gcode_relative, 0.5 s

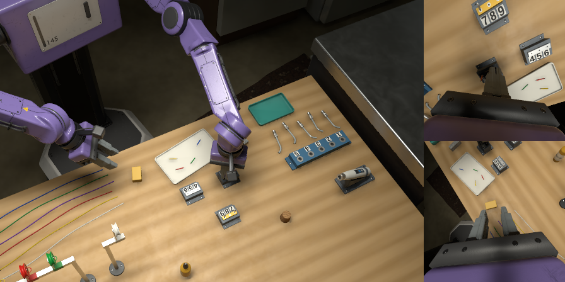R 497 -116 141, 35 46 -82, 80 -60 0, 30. L 686 134 52, 5 -5 -100, -74 -67 0, 1. Camera 1080 -311 1199, -37 36 -86, 63 78 5

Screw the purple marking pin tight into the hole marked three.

T2 G91 G1 X-0.1 Y-0.7 Z0.0 A-0.3 B-0.3 C58.6 S16.4
